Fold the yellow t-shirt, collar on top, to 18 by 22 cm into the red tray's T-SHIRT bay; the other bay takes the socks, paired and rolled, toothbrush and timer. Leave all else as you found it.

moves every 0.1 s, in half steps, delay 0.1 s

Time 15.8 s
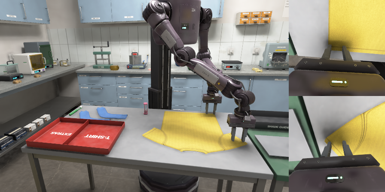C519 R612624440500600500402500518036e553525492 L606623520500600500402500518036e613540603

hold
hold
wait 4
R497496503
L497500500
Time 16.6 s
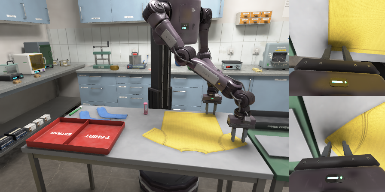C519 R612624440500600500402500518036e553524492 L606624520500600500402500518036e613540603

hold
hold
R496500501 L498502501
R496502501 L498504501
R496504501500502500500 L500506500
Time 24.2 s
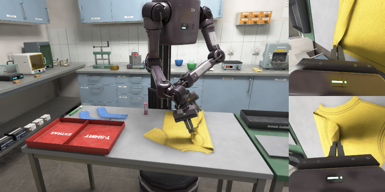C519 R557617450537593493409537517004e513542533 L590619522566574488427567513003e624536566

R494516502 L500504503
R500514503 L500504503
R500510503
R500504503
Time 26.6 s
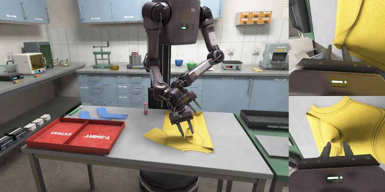C519 R553619451536593493409537517040e511542533 L587618523565575488427567514033e623536566

hold
R500500503502500506506 L500498503500500506509
R500500503503500513511 L501496502502500514517
R501498502503500519500 L503496500504500520500
R501498502504500523516 L503496500505500525524
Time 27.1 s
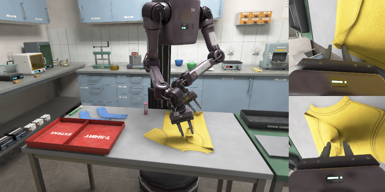C519 R553619451530595495407531518040e510542532 L587617523560579489422561514033e627536570

R500498503504500523500 L502496499505500527500
R498498501503500521508 L502496499505500527517
R498500501503500519500 L502496499504500526500
R500504500503500516500 L502498499504500526500
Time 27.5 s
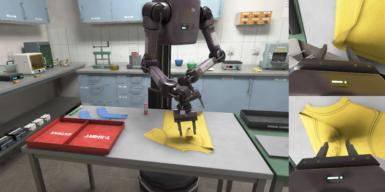C519 R553619450514599497403514518058e506542527 L588617522542590492411543516066e631537582

R500506500502500514500 L502500499502500524500
R500508500502500514500 L503504500504500523500
R500508500503500510500 L502508499504500523500
R497506500502500506503 L502512499503500521500
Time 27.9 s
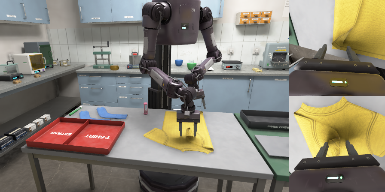C519 R553621450504600499402504519058e504542523 L588617522527596495405527517066e628538591

R497502503 L502512499504500520500
R495500504 L500510500503500519500
R490500503 L500508500502500514500
R485500505 L501508502502500512500
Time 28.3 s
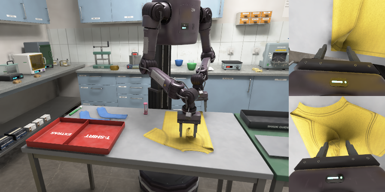C519 R552622450501600500402501519058e504542521 L588620521509600498402510518066e618540601

R483498504 L497506503502500509500
R481498506 L491502505500500506500
R478500505 L485500505501500504500
R477500507498500501500 L481500506501500504500
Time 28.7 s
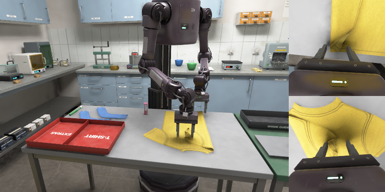C519 R548622451501600500402501519061e502542524 L587621522503600499402503518066e615540603

R478498508 L477500507
R478498505 L475500508500500503500
R481500506 L475500508
R483500504 L475500508
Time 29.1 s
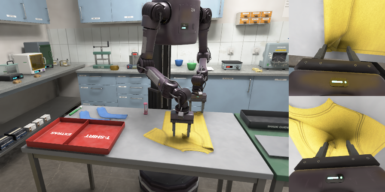C519 R543622452500600500402500519061e500541526 L582621523501600500402501518066e613540603

R483498504 L477498507
R481498506 L478498508
R480498507 L477498510
R481498506 L477500510
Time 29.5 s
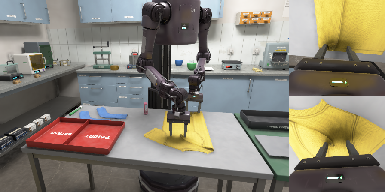C519 R539622453500600500402500519061e499541528 L577621524501600500402501518066e614540602

R481498506 L477498510
R480498507 L475498508
R480498507 L474498509
R477498507 L474496509
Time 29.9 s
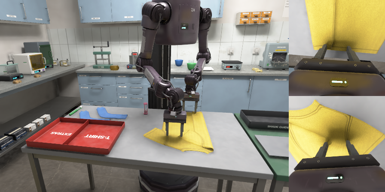C519 R535622454500600500402500519061e498541530 L571621526501600500402501518066e613541601

R472490508 L471490509
R470480508 L468482509
R472478508 L471480509
R478478508 L478482508
